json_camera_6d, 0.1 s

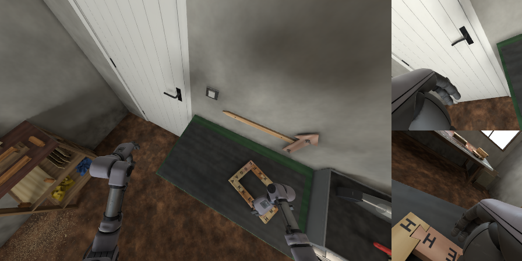R 376 471 800, 0 46 89, -79 55 -28, 44, tips 14 14 124, 23 73 125, 5 73 126, -12 43 56, -28 40 51. L -330 133 714, 0 45 89, 0 89 -45, 66, tips 15 -7 124, 24 -87 125, 5 -87 126, -11 -40 66, -27 -38 59. Base. Head 0 63. Camera 1846, 0 -45 -89
{"right": {"position": [0.376, 0.471, 0.800], "rotation": [0.615, 0.702, -0.359, -0.788, 0.547, -0.282], "gripper": 0.044, "thumb": [0.014, 0.014, 0.124], "index": [0.023, 0.073, 0.125], "middle": [0.005, 0.073, 0.126], "ring": [-0.012, 0.043, 0.056], "little": [-0.028, 0.040, 0.051]}, "left": {"position": [-0.330, 0.133, 0.714], "rotation": [1.000, -0.002, 0.003, 0.004, 0.892, -0.453], "gripper": 0.066, "thumb": [0.015, -0.007, 0.124], "index": [0.024, -0.087, 0.125], "middle": [0.005, -0.087, 0.126], "ring": [-0.011, -0.040, 0.066], "little": [-0.027, -0.038, 0.059]}, "base": [0.000, 0.000, 0.000], "head": [-0.001, 1.099]}

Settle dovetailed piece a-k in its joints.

{"right": {"position": [0.357, 0.436, 0.789], "rotation": [0.615, 0.702, -0.359, -0.789, 0.546, -0.284], "gripper": 0.058, "thumb": [0.014, 0.007, 0.124], "index": [0.024, 0.083, 0.125], "middle": [0.005, 0.083, 0.126], "ring": [-0.012, 0.041, 0.061], "little": [-0.028, 0.038, 0.055]}, "left": {"position": [-0.331, 0.133, 0.714], "rotation": [1.000, -0.002, 0.004, 0.004, 0.892, -0.452], "gripper": 0.066, "thumb": [0.015, -0.007, 0.124], "index": [0.024, -0.087, 0.125], "middle": [0.005, -0.087, 0.126], "ring": [-0.011, -0.040, 0.066], "little": [-0.027, -0.038, 0.059]}, "base": [0.000, 0.000, 0.000], "head": [0.000, 1.099]}
